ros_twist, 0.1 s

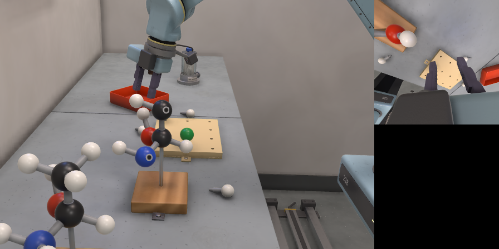R 640 -88 186, 22 0 -98, 75 -63 17, 37. Base. Camera 554 819 475, 0 -93 -37, -100 -1 3

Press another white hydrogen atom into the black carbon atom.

twist: {linear: {x: 0.008, y: -0.089, z: -0.066}, angular: {x: -0.31, y: 0.12, z: 0.61}}
gripper: {position: 0.037}
cmd_vel: {linear: {x: 0.000, y: 0.000}, angular: {z: 0.00}}
